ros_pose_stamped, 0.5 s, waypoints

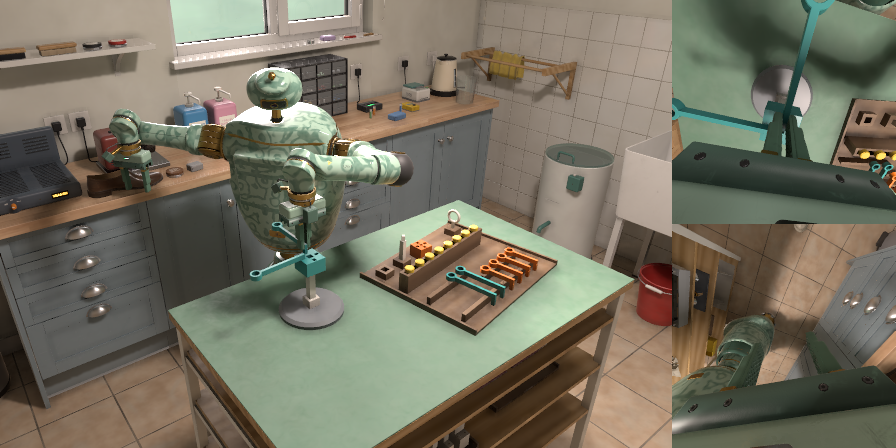R 336 -392 185, -2 0 -100, 1 -100 0, 60. L 536 251 196, 0 -1 -100, -82 57 0, 7. Base. Camera 1688 721 904, -84 -28 -47, -31 95 -1
right_pose: {position: {x: 0.3363, y: -0.3925, z: 0.1853}, orientation: {x: -1.000, y: -0.007, z: 0.009, w: 0.002}}
right_gripper: {position: 0.0599}
left_pose: {position: {x: 0.5362, y: 0.2507, z: 0.1957}, orientation: {x: 0.463, y: -0.886, z: 0.003, w: 0.002}}
left_gripper: {position: 0.0068}
base: {forward: 0.0000, left: 0.0000, turn_left: 0.000}

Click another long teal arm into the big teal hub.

right_pose: {position: {x: 0.3361, y: -0.3922, z: 0.1854}, orientation: {x: -1.000, y: -0.007, z: 0.009, w: 0.002}}
left_pose: {position: {x: 0.5361, y: 0.2513, z: 0.1800}, orientation: {x: 0.463, y: -0.886, z: 0.003, w: 0.001}}
left_gripper: {position: 0.0238}
base: {forward: 0.0001, left: 0.0000, turn_left: 0.000}
